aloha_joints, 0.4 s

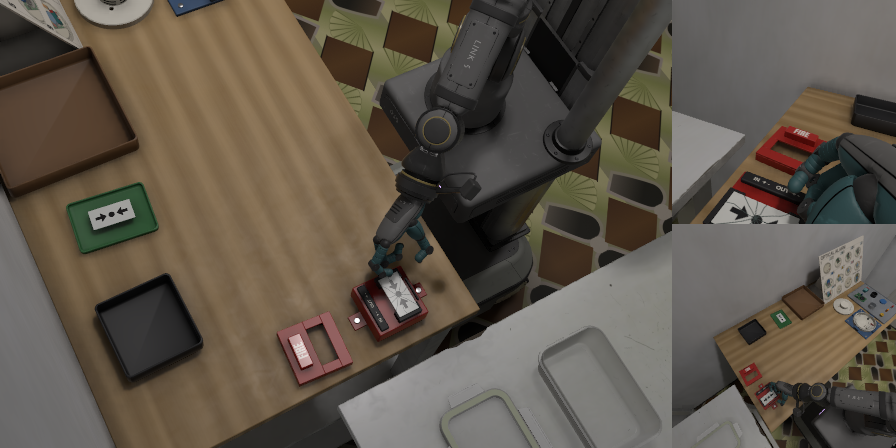R joints -40 -9 -5 139 -87 -2 136, 370 269 77, 0 60 -80, 100 0 0, 26, tips 13 12 91, 13 64 91, 5 37 62. Torso joints 477. Base. Camera 794 589 1232, -29 -34 -90, -87 48 10
[-0.700, -0.165, -0.085, 2.430, -1.514, -0.041, 2.366, 0.32, 0.013, 0.012, 0.091, 0.013, 0.064, 0.091, 0.005, 0.037, 0.062, 0.477, 0.000, 0.000, 0.000]

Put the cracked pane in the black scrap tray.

[-0.666, -0.134, -0.043, 2.414, -1.385, -0.043, 2.246, 0.34, 0.013, 0.011, 0.090, 0.013, 0.067, 0.091, 0.005, 0.037, 0.063, 0.477, 0.000, 0.000, 0.000]
